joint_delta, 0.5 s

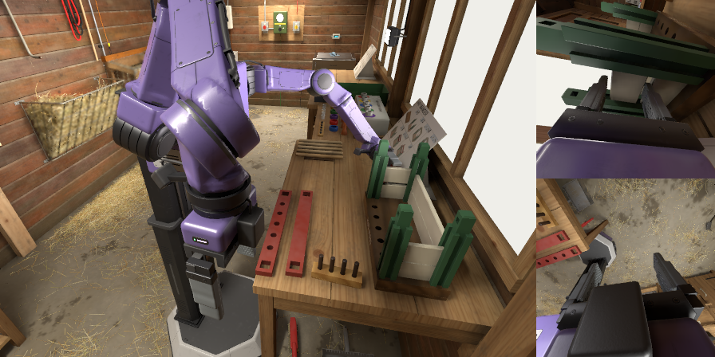R joints 158 -13 -48 115 48 -73 -38, 367 -460 327, 0 0 -100, 0 -100 0, 94. L joints 90 33 19 56 100 -97 -23, 622 250 137, 38 -92 0, 0 0 -100, 61. Torso joints 835. Base. Camera 505 -679 638, -30 80 -53, 94 34 -2

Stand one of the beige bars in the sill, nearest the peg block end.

R500500500501500501499500 L594568404537429431591469 B500500500
